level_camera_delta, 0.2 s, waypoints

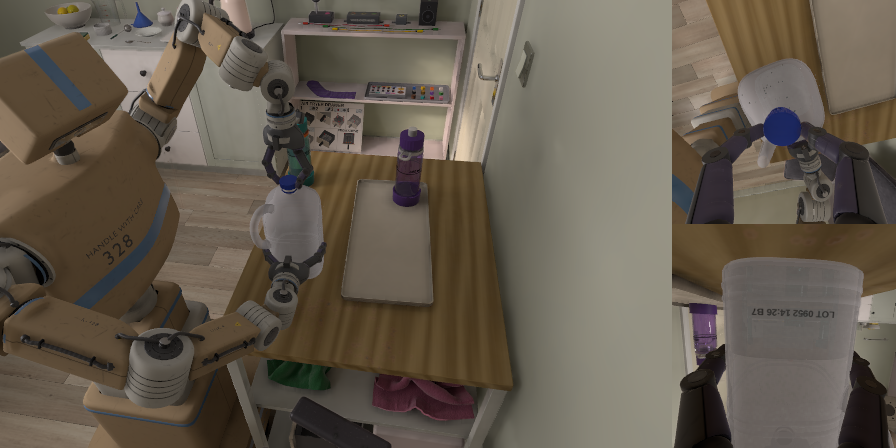R -119 761 784, 6 21 98, -100 0 6, 126, tips 0 -67 147, 0 77 145. L -123 587 819, 0 100 0, 93 0 -37, 35, tips 0 24 145, 0 -27 146. Base. Camera 847, -2 66 75, 100 3 0

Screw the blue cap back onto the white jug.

R500501499500500500487t500532503i500455507 L497500501500560500485t500467484i500547474 B500500500
